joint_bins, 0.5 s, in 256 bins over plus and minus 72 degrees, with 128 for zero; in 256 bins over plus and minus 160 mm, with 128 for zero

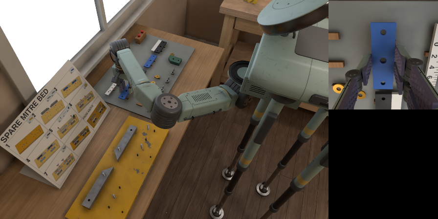R joints -59 104 87 100 75 91 -130, 730 73 55, 0 0 -100, 100 -2 0, 31. Torso joints 596. Base. Camera 221 795 1007, 24 -57 -79, -92 -40 1

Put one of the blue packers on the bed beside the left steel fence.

106 129 120 131 125 135 145 0 128 128 128 128
